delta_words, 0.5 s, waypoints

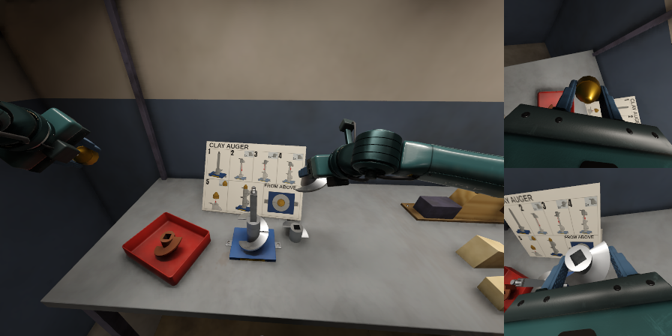R 180 250 406, -9 65 76, 99 1 12, 71. L -401 175 363, -22 66 71, 57 -50 65, 40. Base. Camera 1410, 0 50 87, 100 0 0

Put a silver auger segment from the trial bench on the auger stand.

R left 108 up 39 near 23 cw 22 close 13 L up 1 near 1 tipaway 0 close 11 B500500500
